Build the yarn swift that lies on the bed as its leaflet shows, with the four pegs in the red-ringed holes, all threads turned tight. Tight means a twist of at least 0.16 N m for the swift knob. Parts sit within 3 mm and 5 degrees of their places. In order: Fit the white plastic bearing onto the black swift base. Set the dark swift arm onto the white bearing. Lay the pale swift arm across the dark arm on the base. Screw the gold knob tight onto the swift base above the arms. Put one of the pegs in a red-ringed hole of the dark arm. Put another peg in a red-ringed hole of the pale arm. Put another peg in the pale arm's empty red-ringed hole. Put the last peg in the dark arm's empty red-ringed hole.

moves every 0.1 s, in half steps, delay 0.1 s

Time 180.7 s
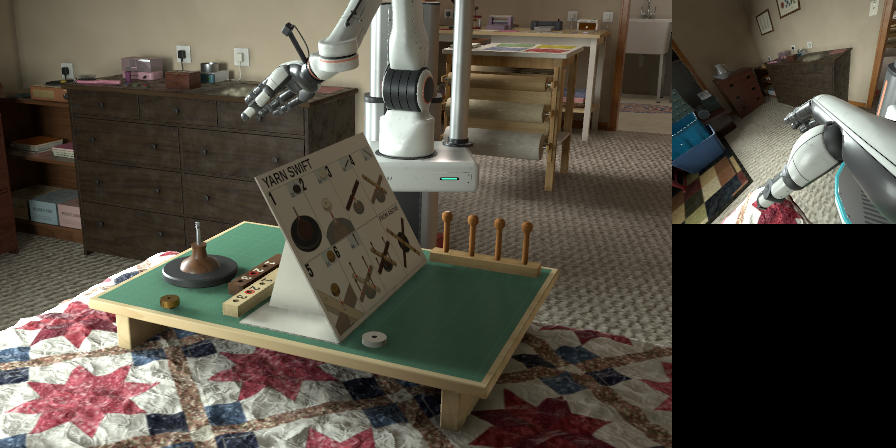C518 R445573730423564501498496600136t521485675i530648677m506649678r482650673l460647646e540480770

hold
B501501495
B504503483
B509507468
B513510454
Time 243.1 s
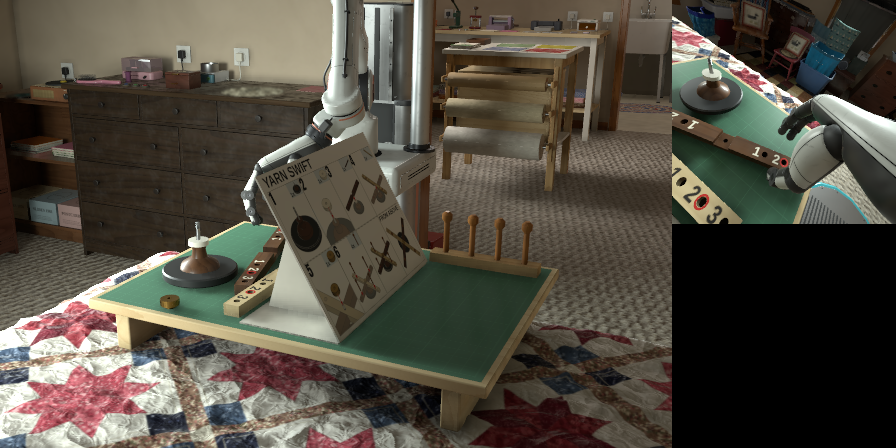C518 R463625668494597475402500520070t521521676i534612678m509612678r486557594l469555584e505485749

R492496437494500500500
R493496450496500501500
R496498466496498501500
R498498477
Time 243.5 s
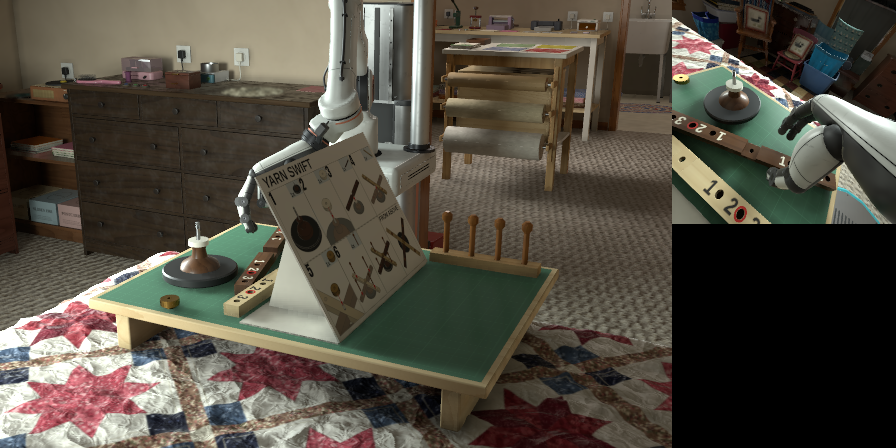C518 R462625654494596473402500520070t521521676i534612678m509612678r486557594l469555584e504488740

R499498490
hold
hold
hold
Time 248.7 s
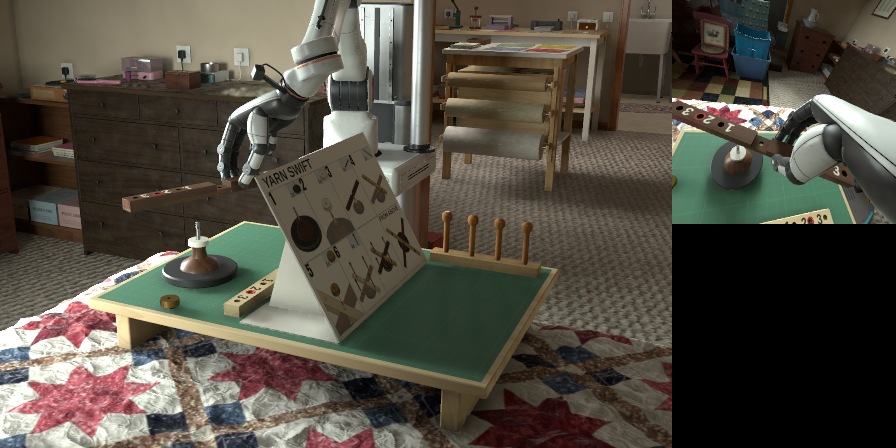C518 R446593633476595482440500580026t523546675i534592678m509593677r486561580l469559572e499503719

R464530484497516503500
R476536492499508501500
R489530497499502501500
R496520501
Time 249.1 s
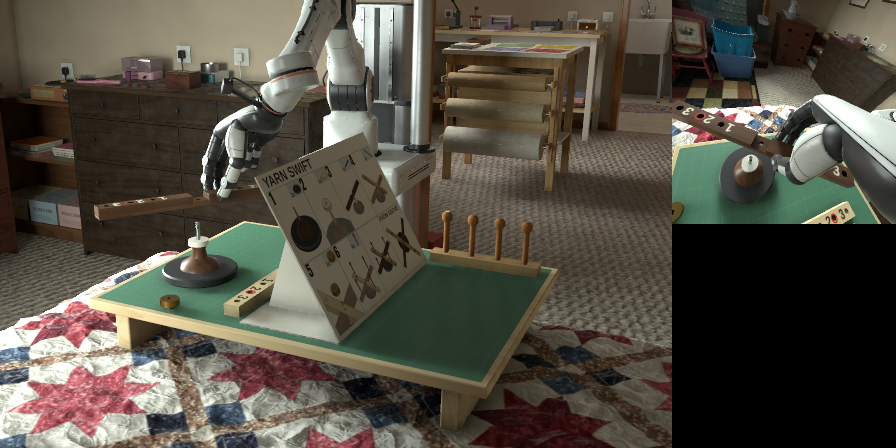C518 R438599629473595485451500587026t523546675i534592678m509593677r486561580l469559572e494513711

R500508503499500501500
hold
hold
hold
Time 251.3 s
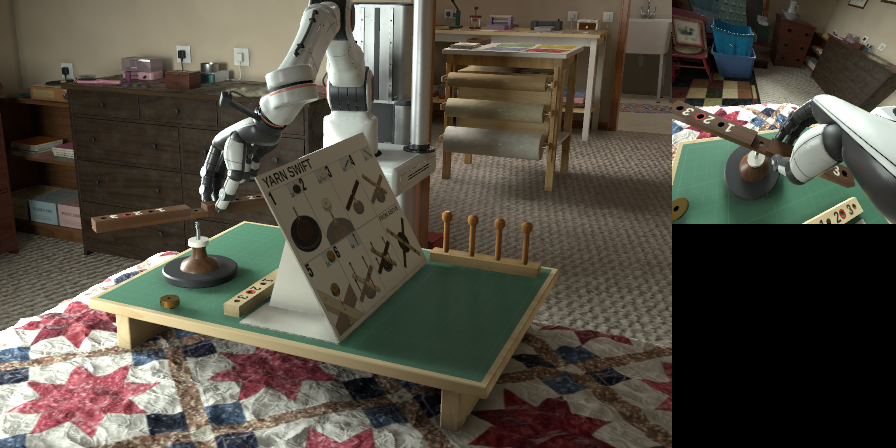C518 R438603625472595486452499588026t523546675i534592678m509593677r486561580l469559572e494518707

R500500492
R500500494500498500500
R501504499
R501506501500500500500
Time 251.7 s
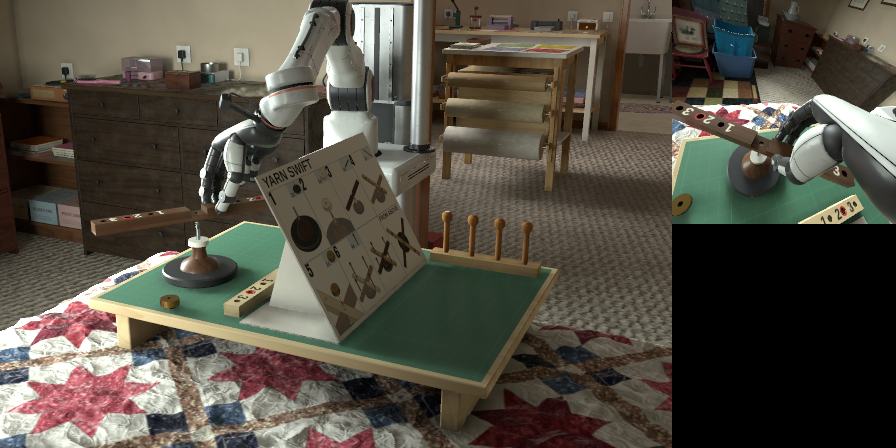C518 R438604624472595486451498587026t523546675i534592678m509593677r486561580l469559572e494521705

R500508503
R498508504
R498508504
R499506501
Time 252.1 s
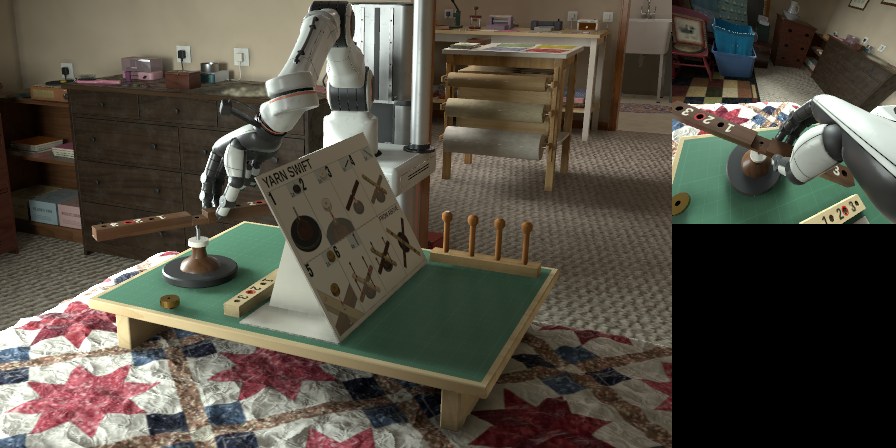C518 R438606624472595486451498587026t522546675i534592678m509593677r486561580l469559572e494522705

R499506501
R500508503
R500508503
R500508503t503528490i497483494
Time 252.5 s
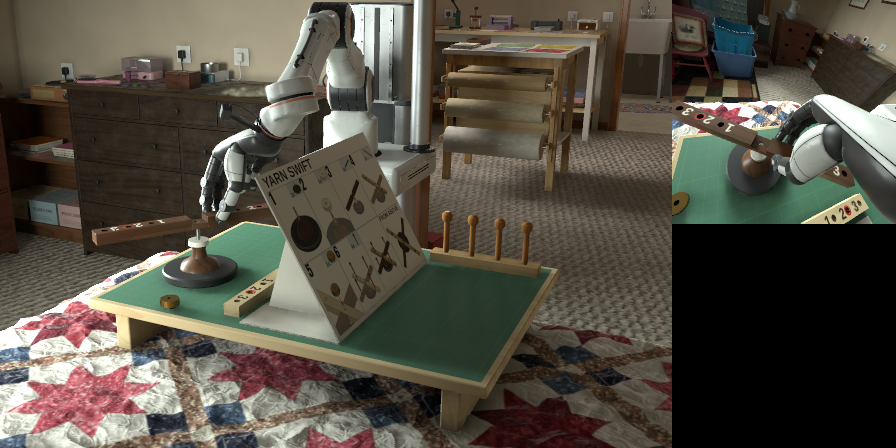C518 R438608624472595486451498587026t522546675i534592678m509593677r486561580l469559572e494522704

R500506503
R500508503
R500508503
R500508503
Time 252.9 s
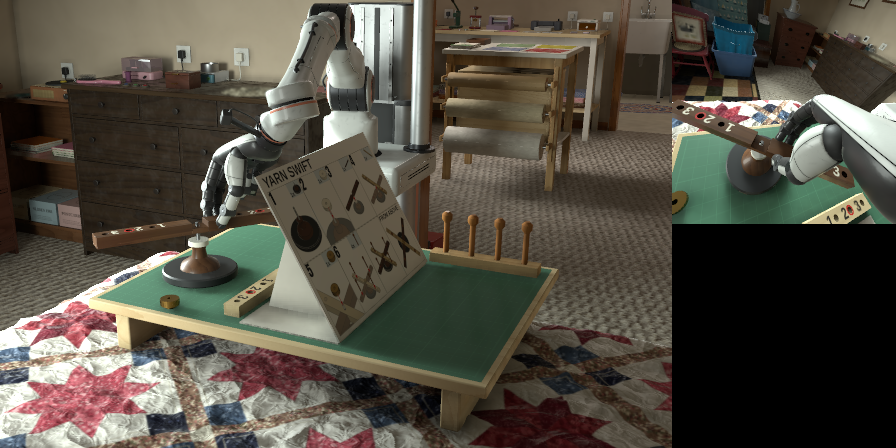C518 R438611623472595486451498587026t522545675i533592677m509593676r486561580l469559572e494523704

R500508503
R500508503
R500506503
R499506501
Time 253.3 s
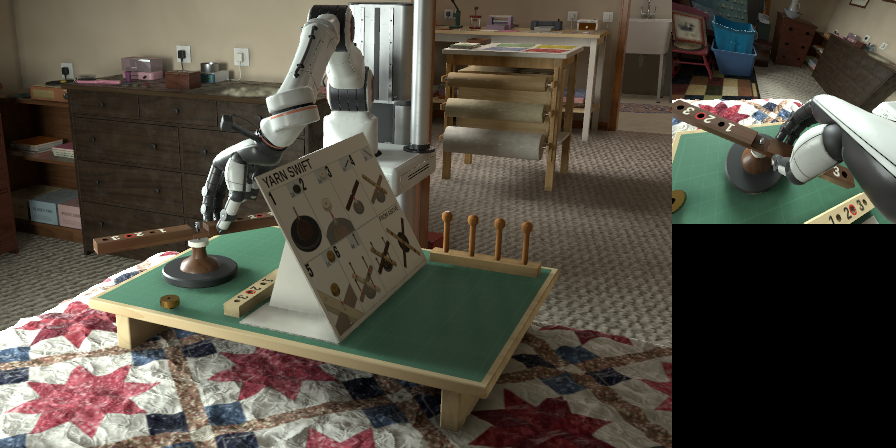C518 R438613623472595486451498587026t522545675i533592677m509593676r486561580l469559572e494524703

R499508501
R498508504
R498508504
R500506503
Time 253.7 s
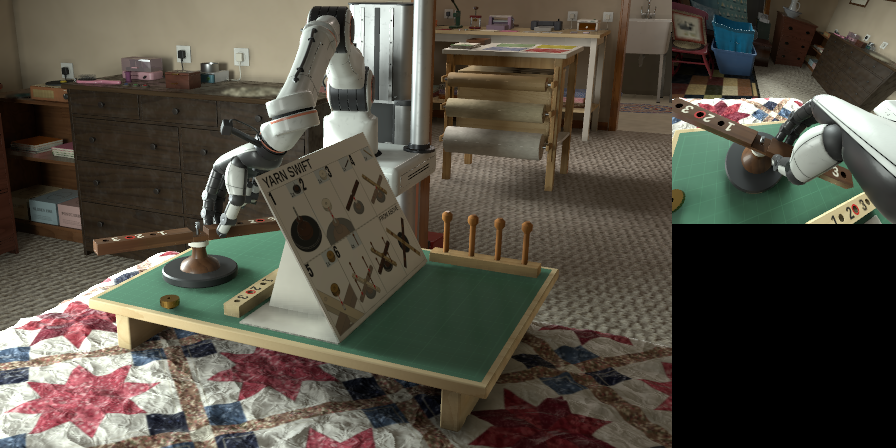C518 R438615624472595486451498587026t522545675i533592677m509593676r486561580l469559572e494525703

R500496503
R497496503
hold
hold
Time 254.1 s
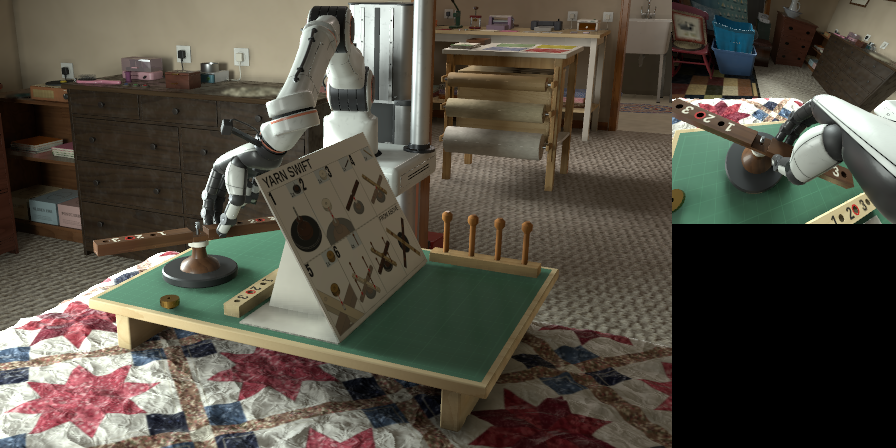C518 R438615624472595486451498587026t522545675i533592677m509593677r486561580l469559572e494525703

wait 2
Rt502522493i499488497m499489496
Rt501507498i500496499m500496499
Rt500499500i500501500m500501500
Rt500499500i500501500
Rt500499500i500502500m500502500
Rt500498500i500502500m500502500
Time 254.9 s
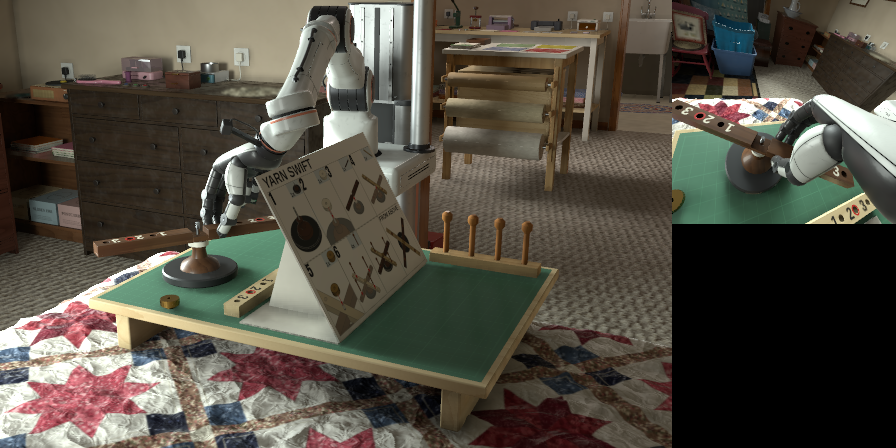C518 R438615624472595486451498587030t522543675i533594678m509594677r486561580l469559572e494525703

Rt500493500i500506500m500506500r500499502l500499502
Rt500489501i500507500m500508500r500500505
Rm500505501r500497508l501497507
Rt499494501r500499504l501499504
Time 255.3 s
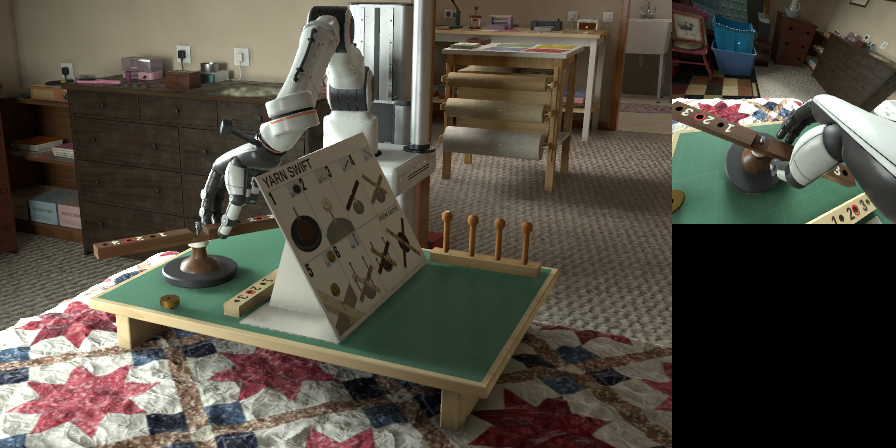C518 R438615624472595486451498587045t522535675i533600678m509601677r486561583l469558574e494525703

Rr500496506l501498508
Rr500498507l501499506
hold
Rr500500503
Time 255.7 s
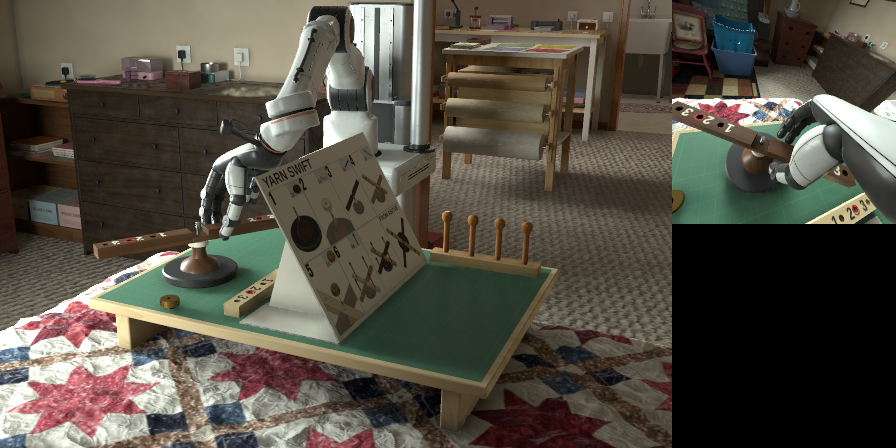C518 R438615624472595486451498587050t521531676i533602678m509602678r486557592l470556583e494525703

Rr500500501l500500501
R500496503t500501500i500499500m500499500
R500484503t500504500m500498500
R500466503t500501500m500499500
R499446501t500504499i500499500m500498499r500501499l501500499
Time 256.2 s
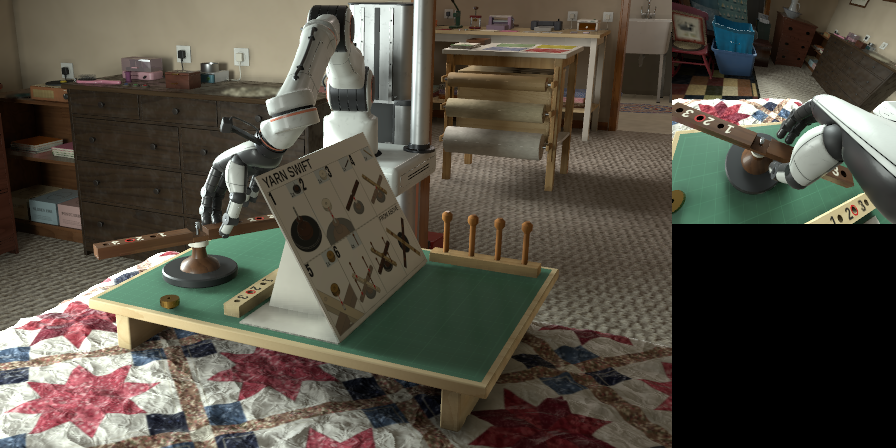C518 R438613624472595486451498587047t521533676i533601678m509601678r486557594l469556584e494524703

R499434501t500499500i500500501m500501500r500501500l501500500
R499422499501492499500
R497414494503482497500r500500501
R498426491503474497500
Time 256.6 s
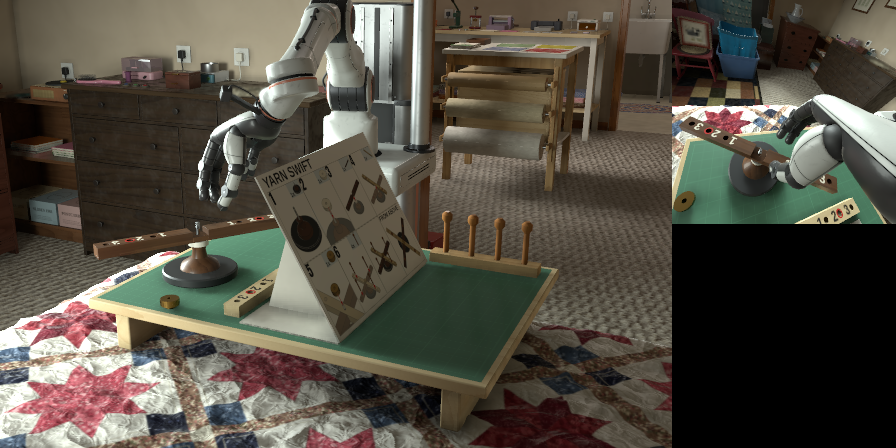C518 R438597623474595485447498585047t521533676i533601678m509601678r486557593l470556584e494519706

R495444488504468496500
R495456488504466496500
R495460488503464497500
R496468487503466497500
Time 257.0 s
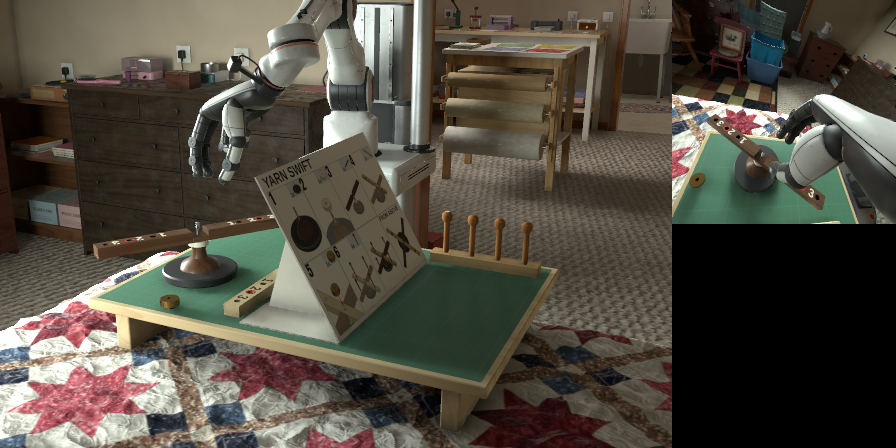C518 R437586620481597483428498570047t521533676i533601678m509601678r486557594l470556584e495512711

R498470486502466496500
R497474484503464494500
R495474486503464497500
R497474484503466497500
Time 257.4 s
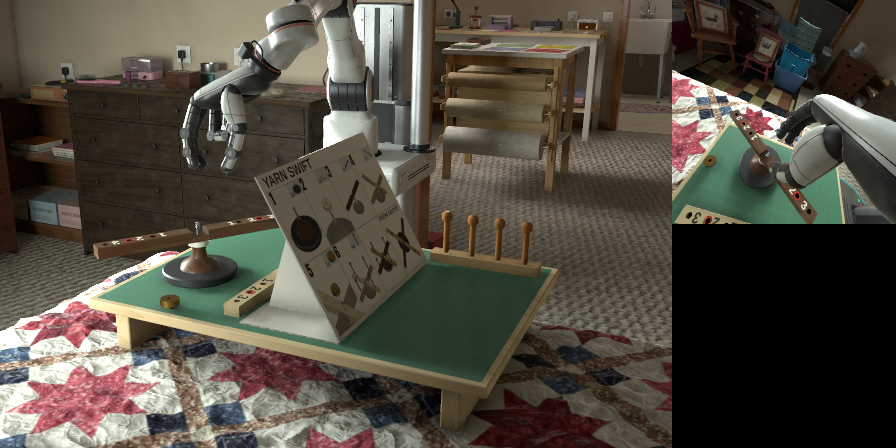C518 R437580616489598482412499547047t521533676i533601678m509601678r486557594l470556584e495506717

R498476483502466496500
R497478481502466496500
R497478481502464496500
R498480480502466496500
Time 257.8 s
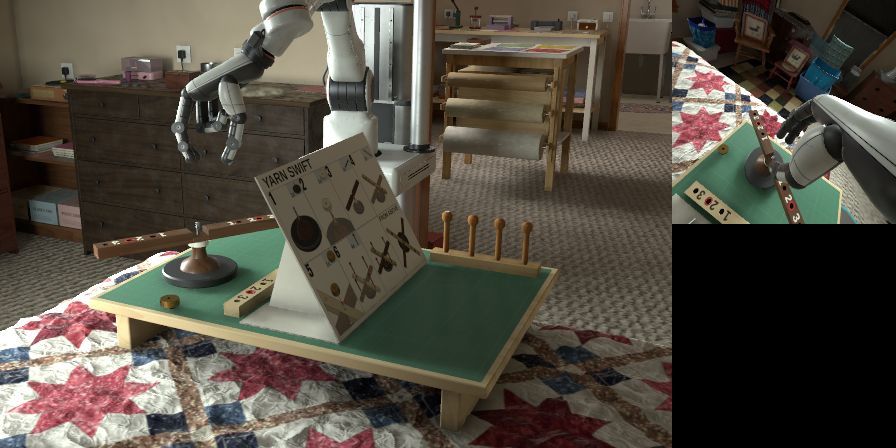C518 R437575611496598483403500523047t521533676i533601678m509601678r486557594l470556584e495503720

R498482477502466496500
R500484476502464496500
R501486475502464496500
R504488475502464496500
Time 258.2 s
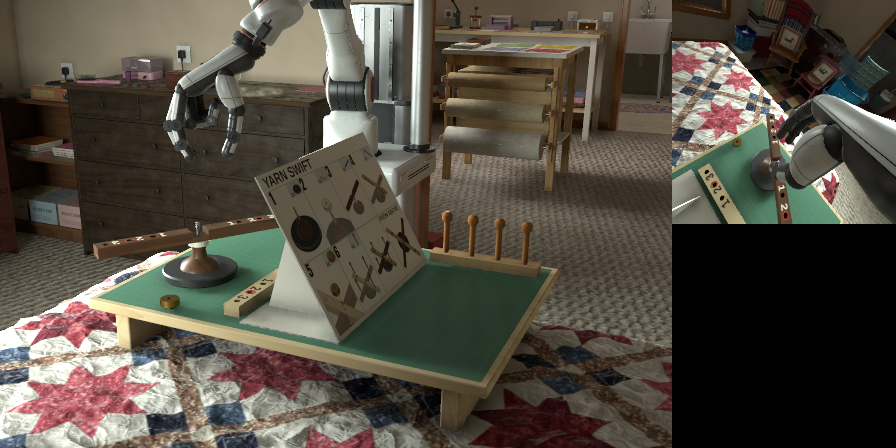C518 R437572606504599486400503496047t521533676i533601678m509601678r486557594l470556584e493502722

R504492475502466496500
R506494473500466497500
R507496475500464497500
R510500475499464496500
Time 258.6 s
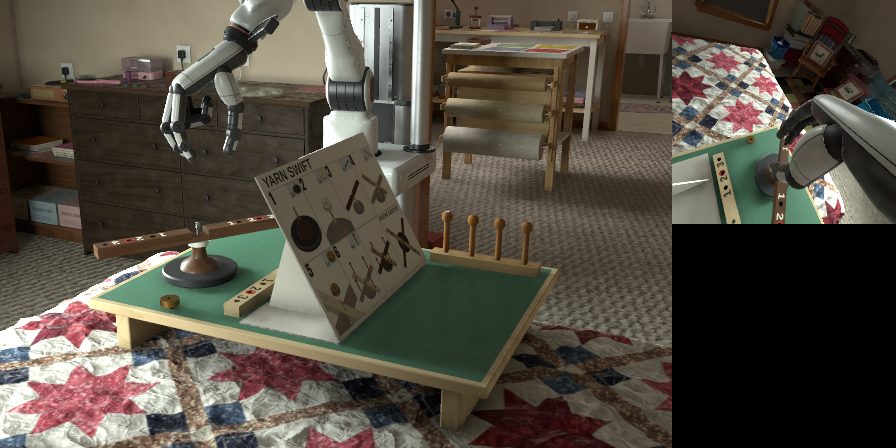C518 R439571600509599491405506469047t521533676i533601678m509601678r486557594l470556584e491503721

R511504476499466496500
R512508478500466497500
R514510479500464497500
R515514484499466496500
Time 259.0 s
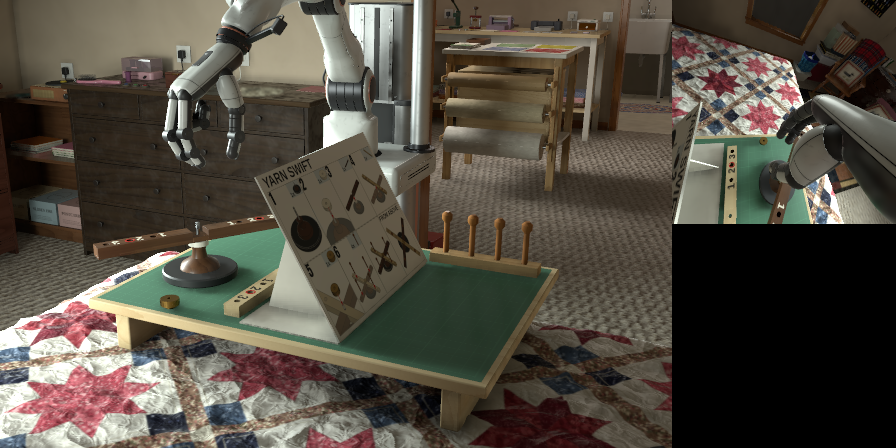C518 R442572594513599495417508444047t521533676i533601678m509601678r486557594l470556584e489505720

R518518487499466496500
R518520490497464497500
R516520491497464497500
R514520495497466497500
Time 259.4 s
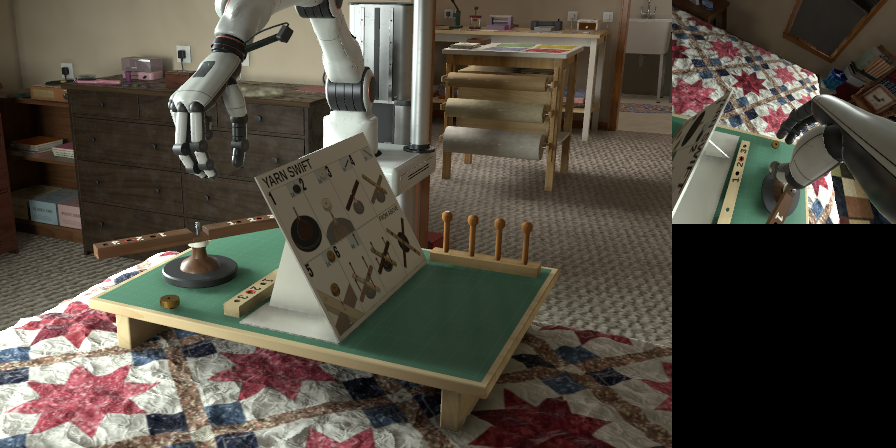C518 R446576591515599500436510424047t521533676i533601678m509601678r486557594l470556584e487506718

R516522497497466497500
R518522499497466497500
R517524501497466497500
R515522502497468497500
